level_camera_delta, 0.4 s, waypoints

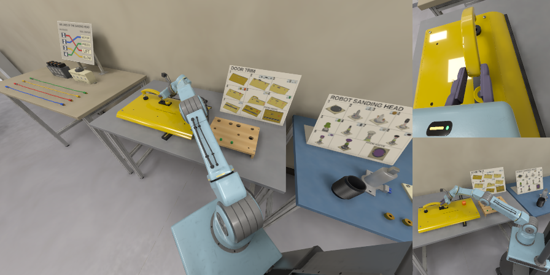R -291 474 843, -80 50 32, 37 0 93, 25. Head -30 47. Camera 595, 0 73 68, 100 0 0

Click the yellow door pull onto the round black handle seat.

R498510501500500500489
